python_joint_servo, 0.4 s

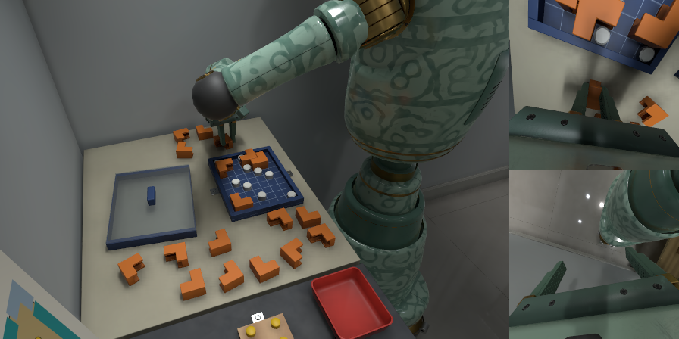R joints -9 58 -45 122 65 -89 79, 131 -282 696, -26 4 -96, 3 100 3, 110. L joints 60 48 -82 100 89 -90 55, 430 242 783, -1 -1 -100, 43 91 -1, 22. Torso joints 334. Base. Camera -202 898 1410, 48 -60 -64, -78 -63 0
right.servo_j([-0.161, 1.010, -0.779, 2.127, 1.134, -1.554, 1.376])
right.gripper.move(0.110)
left.servo_j([1.042, 0.835, -1.425, 1.752, 1.549, -1.563, 0.967])
left.gripper.move(0.022)
torso.move(0.334)
base.move(0.000, 0.000, 0.000)

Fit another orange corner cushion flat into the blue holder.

left.servo_j([1.090, 0.962, -1.414, 1.939, 1.625, -1.636, 1.026])
left.gripper.move(0.019)
